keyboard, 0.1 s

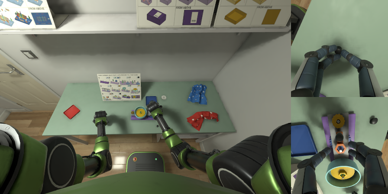R 59 913 418, 0 100 0, 1 0 -100, 44, tips 0 -31 146, 12 30 147, -12 30 146. L -377 977 345, 3 100 -8, -60 8 80, 3, tips 0 12 144, 12 -15 146, -12 -3 145. Base. Head 0 57. Camera 1796, 0 84 54, 100 0 0

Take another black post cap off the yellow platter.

R> x1 L> x3
